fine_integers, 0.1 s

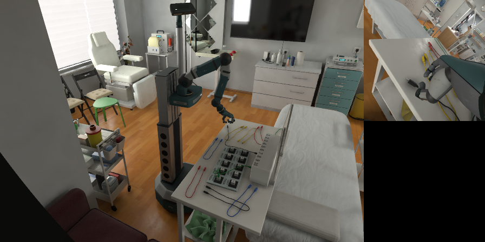R 398 126 892, -1 4 -100, 97 25 0, 9, tips 18 30 106, 18 64 108, 7 43 74. Base. Camera 770 -1611 1915, -37 79 -49, 91 41 -3
39814,12582,89187,-19022,-24586,-375,877,1778,2989,10633,1785,6393,10777,661,4339,7393,0,0,0

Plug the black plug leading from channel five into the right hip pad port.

39499,13120,86950,-18463,-25310,-100,871,1828,2978,10640,1774,6420,10769,661,4366,7334,2,-1,0
